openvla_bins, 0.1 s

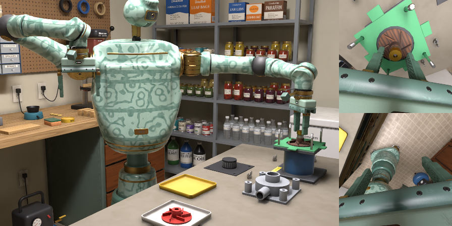R -308 -68 1302, 0 98 18, -98 4 -22, 110. L 497 64 1433, 0 98 18, -19 -18 97, 48. Base. Camera 493, 0 -98 -18

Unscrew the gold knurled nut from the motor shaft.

128 128 128 128 128 128 255 128 128 127 128 173 135 112 128 128 128
